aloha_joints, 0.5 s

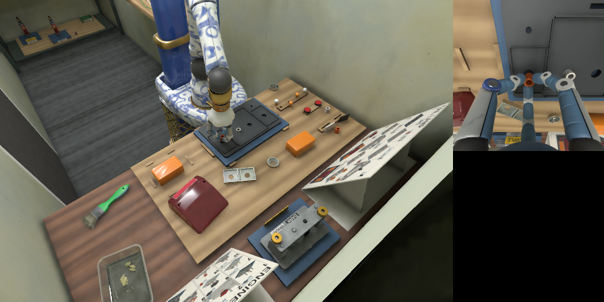R joints 45 1 20 128 -1 51 -84, 347 -134 832, -1 0 -100, 51 86 0, 13, tips 0 -14 146, 14 8 146, -12 6 146. Torso joints 364. Base. Camera 878 -520 1574, -49 37 -79, 63 78 -2
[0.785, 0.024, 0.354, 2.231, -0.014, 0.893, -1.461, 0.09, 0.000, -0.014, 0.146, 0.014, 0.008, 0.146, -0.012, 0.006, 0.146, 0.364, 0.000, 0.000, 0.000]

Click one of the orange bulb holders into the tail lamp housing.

[0.777, 0.051, 0.356, 2.237, -0.042, 0.873, -1.432, 0.00, 0.000, -0.007, 0.143, 0.005, 0.002, 0.141, -0.003, 0.003, 0.142, 0.364, 0.000, 0.000, 0.000]
